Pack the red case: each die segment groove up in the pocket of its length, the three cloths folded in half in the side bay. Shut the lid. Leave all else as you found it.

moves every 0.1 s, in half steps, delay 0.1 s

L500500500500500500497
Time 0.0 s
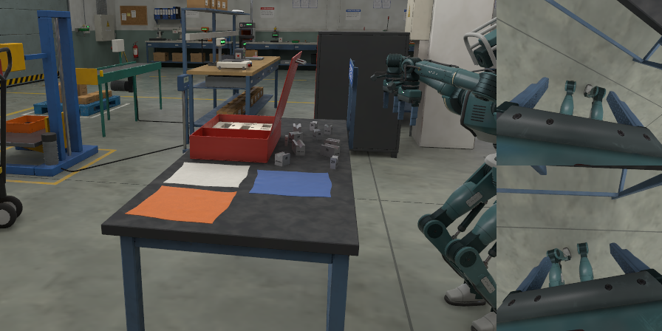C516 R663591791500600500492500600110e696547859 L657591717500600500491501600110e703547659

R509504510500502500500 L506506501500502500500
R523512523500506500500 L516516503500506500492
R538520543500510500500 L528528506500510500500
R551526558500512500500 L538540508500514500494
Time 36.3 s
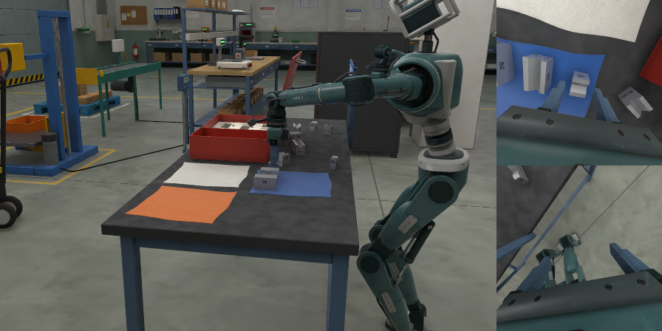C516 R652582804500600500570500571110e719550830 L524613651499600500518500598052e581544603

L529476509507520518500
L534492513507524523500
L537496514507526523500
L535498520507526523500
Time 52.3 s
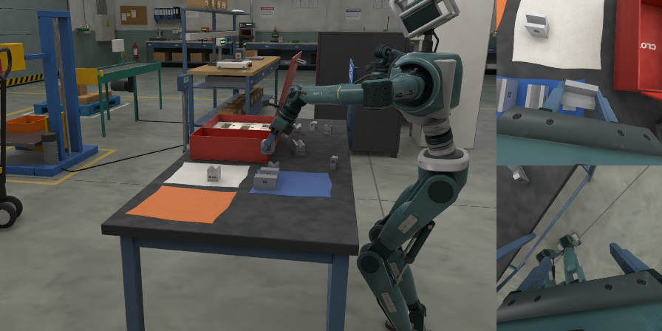C516 R652582803500600500570500571110e719549830 L513603656453587514528500596050e590544594

L398494518499490502500e436482566
L398492518499492502500e437486573
L400500519502492501500e442498575
L409520517502492501500e445508579
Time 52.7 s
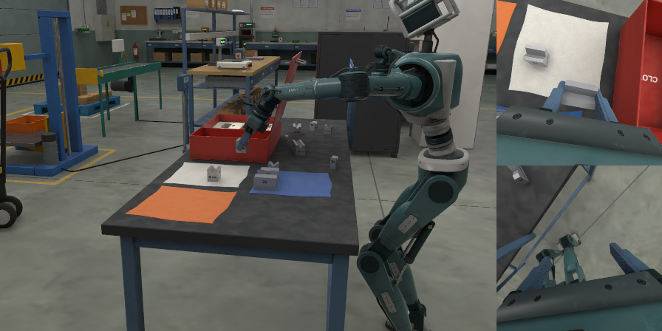C516 R652582803500600500570500571110e719550830 L491603660452587511522500598050e576541608

L424544514499494502500e456518574
L452556509
L480558506
L494548504
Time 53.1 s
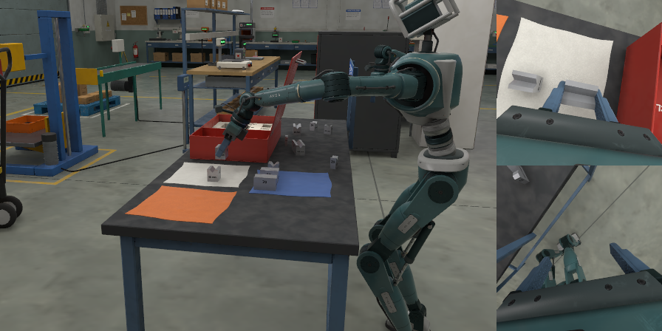C516 R652582804500600500570500571110e719550830 L475611662451587509518500598050e567545623

L496538505
L498524505
L499516502
L500504500
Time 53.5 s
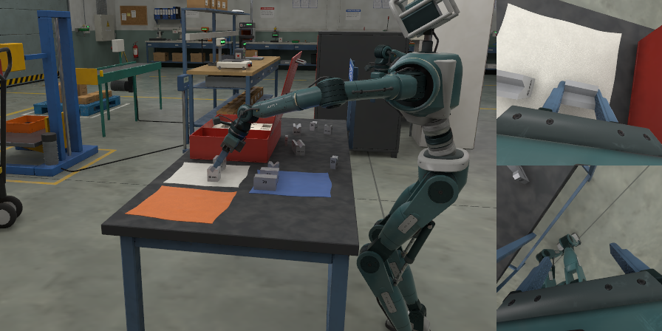C516 R652582804500600500570500571110e719550830 L474621662451587509518500598050e565549626

hold
hold
L500498500500500500522
hold
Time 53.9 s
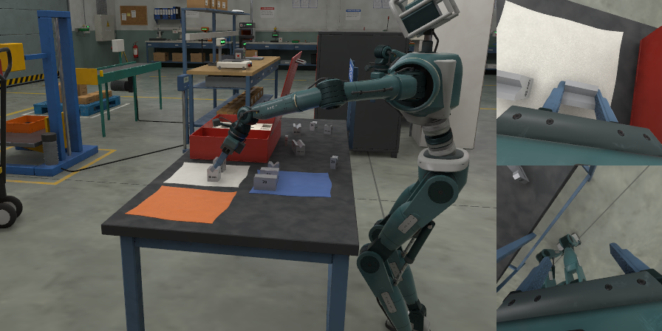C516 R652582804500600500570500571110e719550830 L474622662451587509518500598050e565550627

L502502501
hold
hold
hold
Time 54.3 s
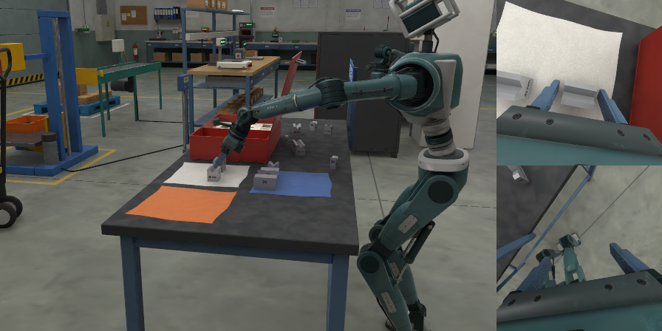C516 R652582804500600500570500571110e719550830 L473621663451586509518500598072e565550627

L510480498
L519458496
L534432493
L549422493e528456447
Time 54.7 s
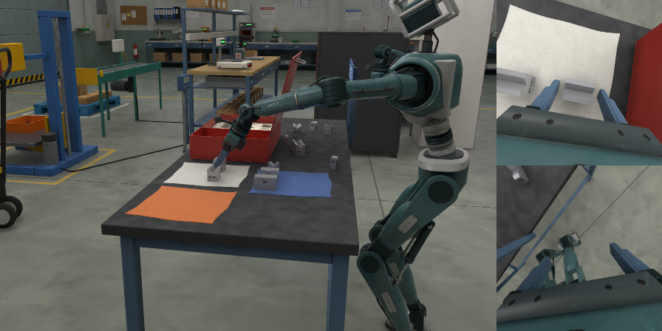C516 R652582804500600500570500571110e719550830 L475617662451586509518500598072e566548624

L570436490501498498500
L590462485
L601484484500498496500
L606494484500496496500
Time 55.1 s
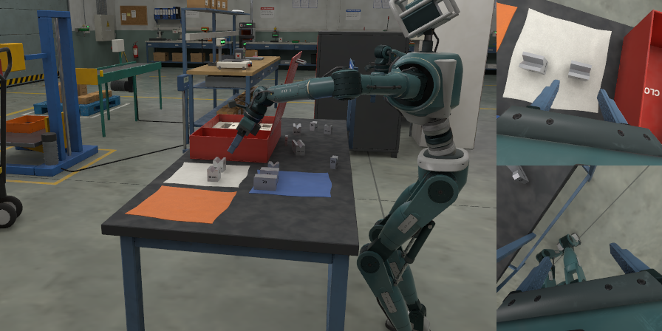C516 R652582804500600500570500571110e719549830 L487605661451587509517500599072e575541610

L606500484500496496500
L606502484
L603500485500498496500
L603500485500496496500
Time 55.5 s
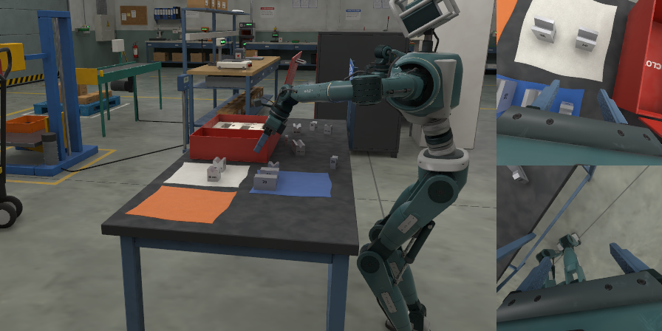C516 R652582804500600500570500571110e719549830 L509603657453588508515500599072e587543597

L603500485
L606502484497498497500
L605502485498496495500
L604502494500496496505e560520474
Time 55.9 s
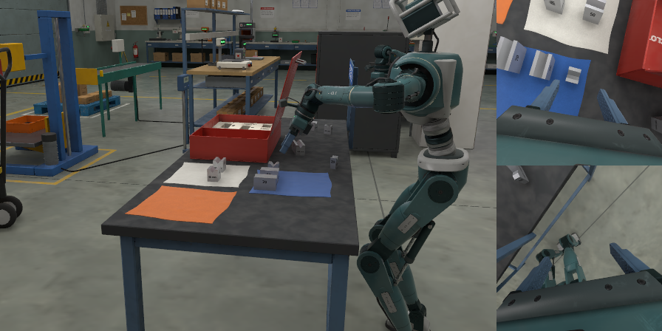C516 R652582804500600500570500571110e719549830 L534603654454589506513500599072e600547588

L591502523501496494500e518510493
L571502558499494493508
L542504587499494493500
L523504600499494493505e382458572
